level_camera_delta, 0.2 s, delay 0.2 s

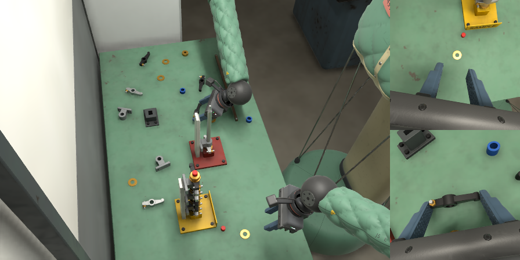R 19 1198 935, -66 73 19, 29 1 96, 80. L 209 1041 430, -42 90 7, 15 -1 99, 40. Base. Camera 1981, 0 82 58, 100 0 0

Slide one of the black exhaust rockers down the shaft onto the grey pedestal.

R501507501502500503517 L500500500 B500500500
